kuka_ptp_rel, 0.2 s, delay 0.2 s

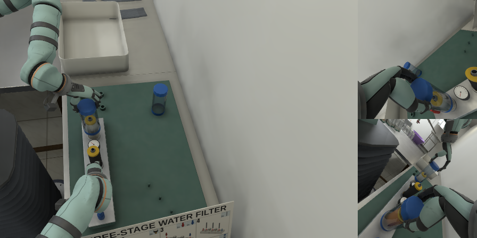R joints 59 75 -61 113 128 -63 -27, 403 -196 193, 0 0 -100, 9 100 0, 50, tips 14 9 104, 18 72 105, 4 71 105. L joints 103 42 -92 125 96 -105 152, 401 50 238, 0 1 -100, -98 -19 0, 50, tips 12 -8 105, 18 -71 105, 3 -72 105. Torso joints 339. Base. Camera 462 -525 985, 25 53 -81, 96 -24 14

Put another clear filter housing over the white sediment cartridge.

R: GRIP(35.4)
R: SET_thumb({thumb_x -1.6, thumb_y -0.5, thumb_z 0.6})
L: PTP_REL {A1 -0.68, A2 -0.43, A3 -0.54, A4 -0.16, A5 -1.05, A6 0.15, A7 0.37}
L: GRIP(35.9)
